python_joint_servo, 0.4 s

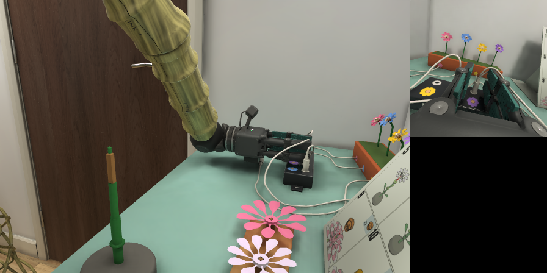R joints 100 -6 43 83 23 90 136, 925 123 67, 96 -26 -1, -26 -96 0, 31. Torso joints 594. Camera 756 -526 284, -8 95 -29, 100 9 2
arm.servo_j([1.742, -0.104, 0.743, 1.447, 0.395, 1.570, 2.365])
arm.gripper.move(0.031)
torso.move(0.594)

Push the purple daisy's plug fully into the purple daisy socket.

arm.servo_j([1.761, -0.007, 0.930, 1.586, 0.527, 1.538, 2.436])
arm.gripper.move(0.032)
